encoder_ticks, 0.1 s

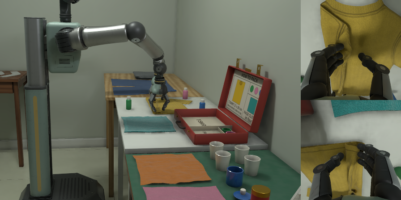R joints 103 23 -125 89 -60 13 -21, 575 -157 812, 0 0 -100, -100 6 0, 36, tips 0 -28 145, 23 26 147, 0 26 147, -23 26 146. L joints 99 9 -123 69 -62 19 -30, 624 86 813, 1 0 -100, 100 -4 1, 38, tips 0 29 145, 23 -26 146, 0 -27 147, -23 -26 147. Torso joints 679. Base. Camera 152 -1983 1312, 19 95 -24, 98 -19 3
3223,2307,622,3055,1368,2191,1807,36,0,-28,145,23,26,147,0,26,147,-23,26,146,3178,2149,644,2837,1340,2265,1711,38,0,29,145,23,-26,146,0,-27,147,-23,-26,147,679,0,0,2048

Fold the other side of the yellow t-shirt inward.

3225,2306,623,3056,1366,2193,1808,36,0,-28,145,23,26,147,0,26,147,-23,26,147,3181,2149,645,2838,1337,2267,1711,38,0,29,144,23,-26,146,0,-27,146,-23,-27,147,679,0,0,2048
